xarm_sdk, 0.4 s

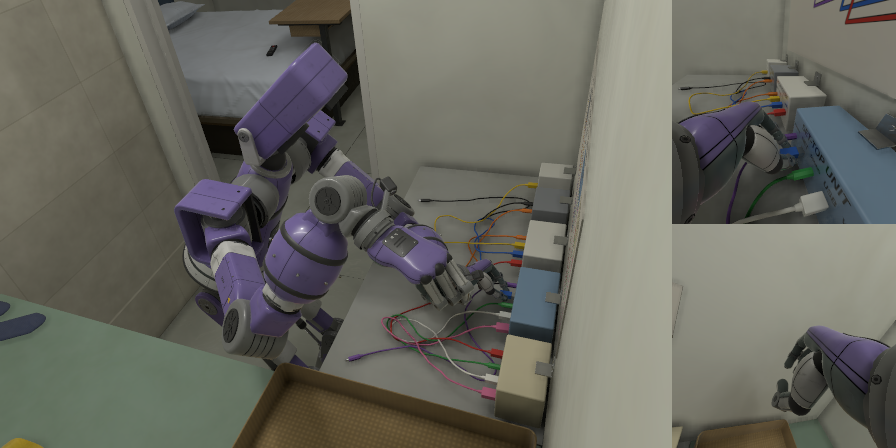R 606 -368 448, 46 -6 -89, 78 -45 43, 10, tips 17 29 107, 18 65 108, 7 43 74, -10 41 66. L 632 37 55, 61 7 -79, 4 -100 -5, 2, tips 18 -35 125, 19 -59 126, 7 -45 62, -10 -43 56. Base. Camera 724 -865 1015, -39 68 -62, 91 38 -15
right.set_servo_cartesian([606.2, -367.8, 447.6, 154.1, -9.3, 64.4])
right.set_gripper_position(90)
right.move_thumb(17.5, 28.9, 106.7)
right.move_index(17.5, 64.9, 107.6)
right.move_middle(6.6, 43.3, 74.4)
right.move_ring(-10.3, 40.6, 65.7)
left.set_servo_cartesian([632.3, 37.0, 54.5, -176.3, -37.9, 0.3])
left.set_gripper_position(17)
left.move_thumb(17.8, -35.0, 124.8)
left.move_index(19.0, -59.0, 126.2)
left.move_middle(6.5, -44.9, 62.2)
left.move_ring(-9.9, -43.0, 55.7)
base.move(0.0, 0.0, 0.0)

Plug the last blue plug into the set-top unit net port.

right.set_servo_cartesian([606.8, -367.6, 447.6, 154.1, -9.3, 64.4])
right.set_gripper_position(91)
right.move_thumb(17.4, 28.1, 106.3)
right.move_index(17.4, 65.5, 108.1)
right.move_middle(6.6, 43.3, 74.6)
right.move_ring(-10.3, 40.7, 64.9)
left.set_servo_cartesian([635.4, 36.1, 54.6, -176.4, -38.0, 0.2])
left.set_gripper_position(0)
left.move_thumb(22.8, -72.0, 105.8)
left.move_index(24.0, -21.0, 103.2)
left.move_middle(6.5, -44.9, 63.2)
left.move_ring(-9.9, -43.1, 55.7)
